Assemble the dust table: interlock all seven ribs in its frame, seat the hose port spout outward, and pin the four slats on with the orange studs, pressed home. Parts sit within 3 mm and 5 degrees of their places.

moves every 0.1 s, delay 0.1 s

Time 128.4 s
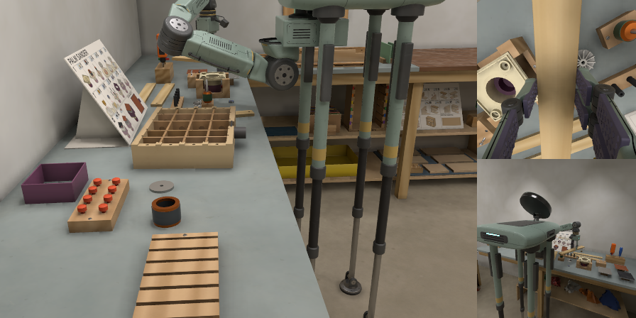C522 R471566682500600501458501409043e451537602

R479499459499480500500e521492452
R480499460500481500500e518501457
R481500459500481500500e518505460
R482500458499481500500e520505462
R483500457499480500500e522506463
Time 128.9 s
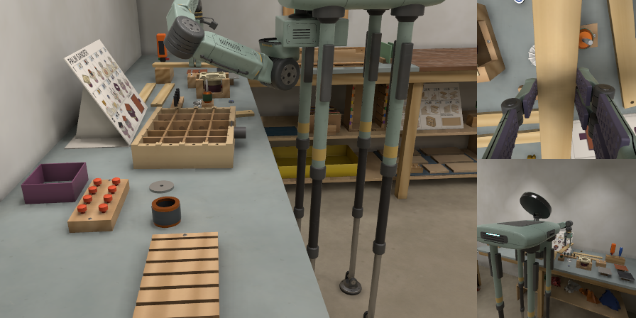C522 R460566660500600501493501400043e461536577

R483500458500480500500e530497463
R484499458500481500500e536490464
R486499457499481500500e535493468
R487500456499480500500e530501472
R487500455500480500500e528505475
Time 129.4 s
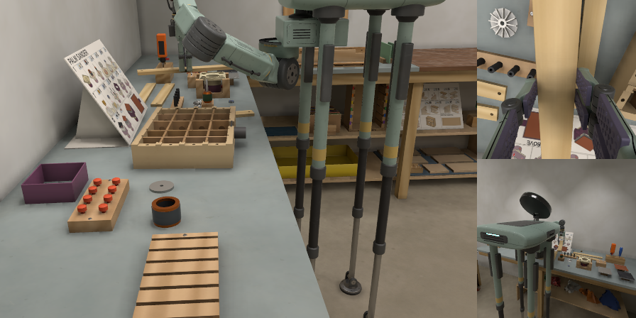C522 R452566637500600500530500404043e477535558

R488499456500481500500e528505477
R489499456500481500500e530502479
R490500455499480500500e538490482
R491500455499480500500e538489485
R493499454500480500500e534496486
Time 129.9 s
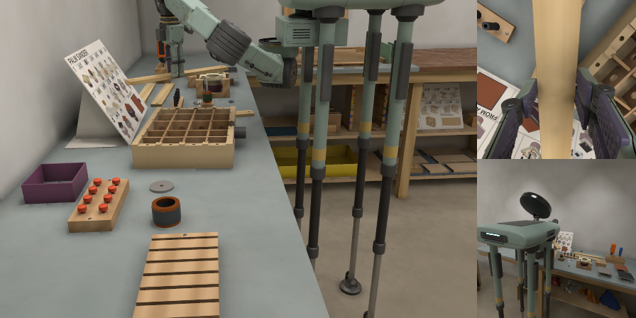C522 R446566613500600500562500422043e494536545

R493499454500481500500e528503487
R494500453499481500500e526503489
R495500453499480500500e525503491
R496500454500480500500e524502492
R496500452500480500500
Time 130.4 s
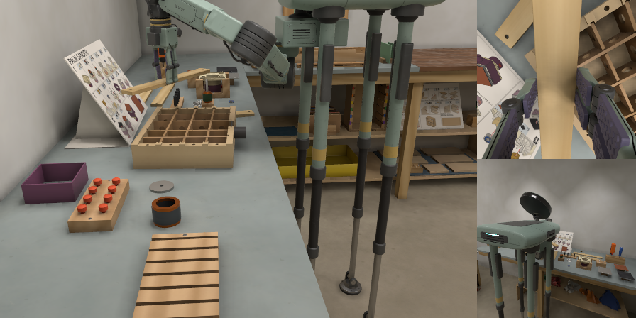C522 R443566588500600501586500449043e510536539

R498500452500481500500
R499501451499480500500
R499505451499480500500
R499512453499481500500
R499524462500485500500e516508495
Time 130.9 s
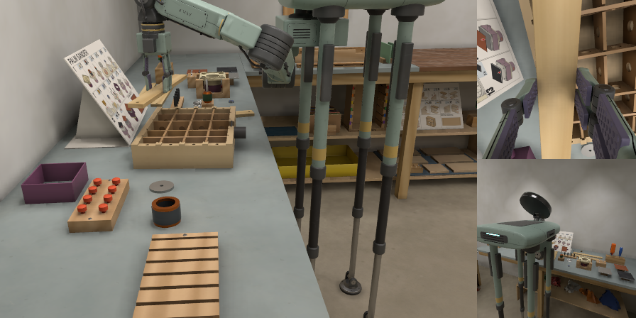C522 R442568562500600501599500483043e521538535

R500533472500489500500e517501498
R500532484499493500500e514499499
R500523494e506502499
R500514499
R500508500
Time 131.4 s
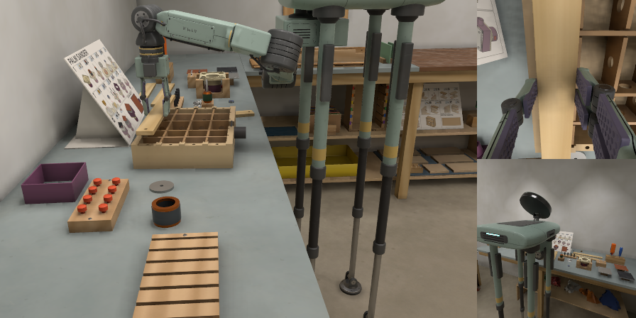C522 R441582552500600500600500498043e528540534

R500504500
R500502500
R500501500
hold
hold
R500499498498499500500
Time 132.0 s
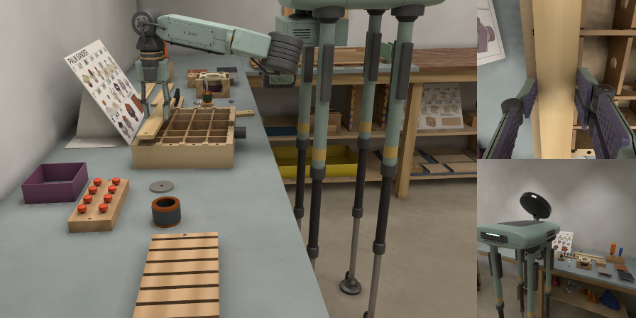C522 R441584552500600500600500498043e528541533

R499498496496499500500
R499498496495499500500
R500500496496499500500
R500502497497500500500
R500503498
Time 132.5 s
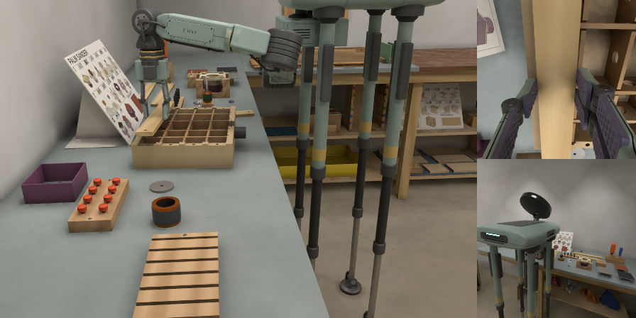C522 R441583550500600494600500500043e528539534

R500503500
R500502500
hold
hold
R500505499498499502500
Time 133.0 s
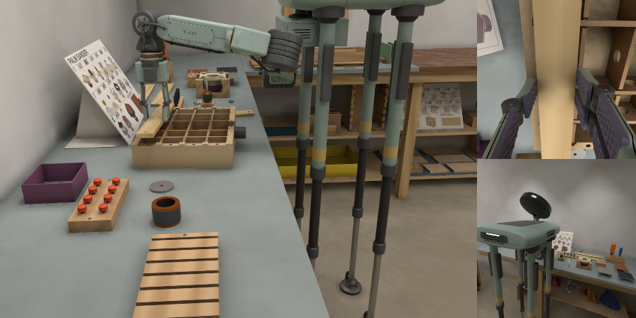C522 R441584550500600494600500499043e528540534

R500510499498499505500
R500511499498499506500
R500509500498500505500
R501506500
R503505500
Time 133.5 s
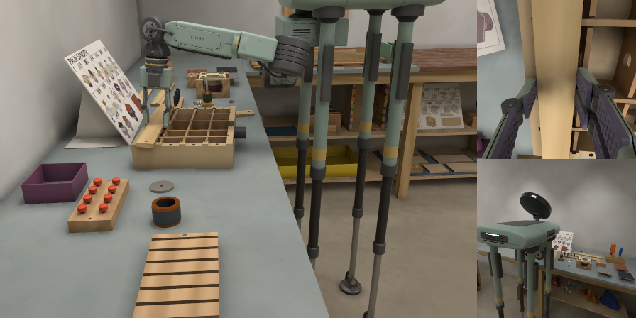C522 R441588550492599493600508500043e532543533

R502505500499500497500
R501506500499500494500
R500507500499500492500
R499507500499500493500
hold
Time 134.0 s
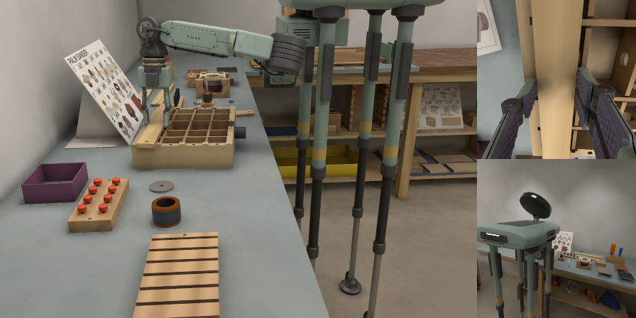C522 R441588550498600492600502500043e530542533

R500508500
hold
hold
R500503500
R500499500
R500495500
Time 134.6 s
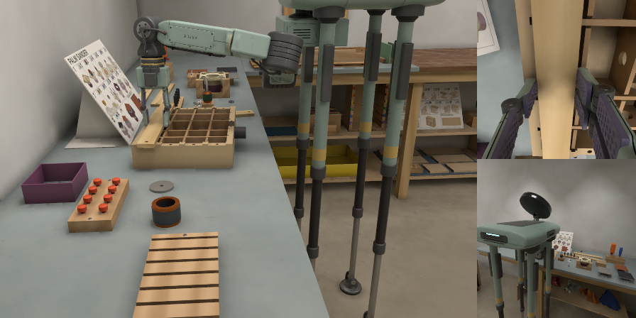C522 R441588550500600492600500500043e528541533

R501492500
R501492500
R500495500
R500497500
R500498500
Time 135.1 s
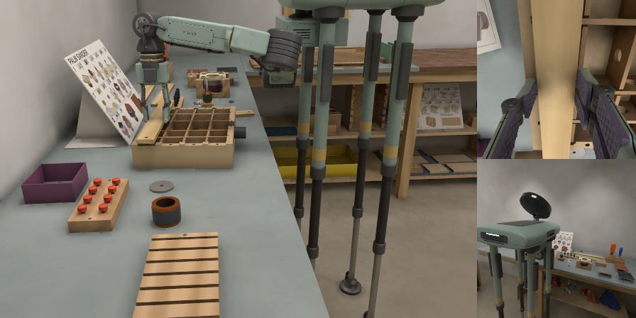C522 R441585550501600491600499500043e528539534

hold
hold
hold
R500504500501500503500
R500508500501500506500
R500510500501500506500
